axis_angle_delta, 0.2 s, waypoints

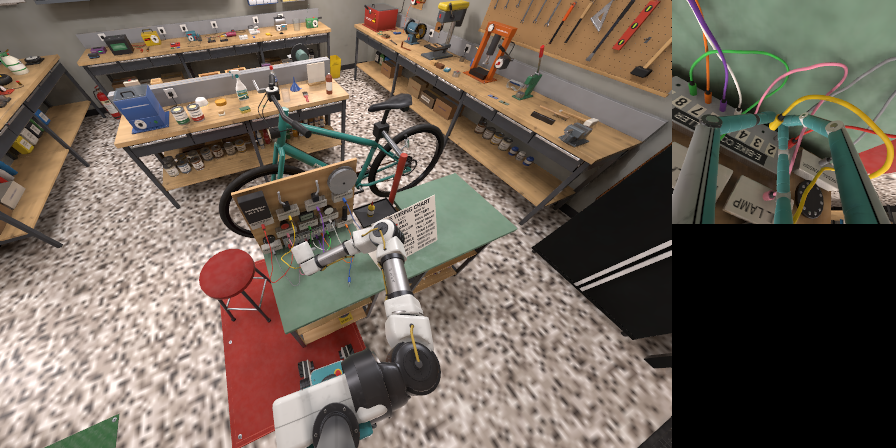R 640 -27 85, 48 0 -88, -9 99 -6, 5, tips 0 -19 198, 3 1 199, -5 1 200. Base. Camera 12 -27 1171, 57 -17 -80, -30 -95 -1

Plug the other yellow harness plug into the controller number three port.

position: 4.9 0.6 -2.0; rotation: -0.02 -0.65 0.76 0.5; gripper: 2.2; thumb: 0.0 1.6 -0.5; index: -2.5 -1.3 -1.3; middle: 2.6 -1.3 -1.4
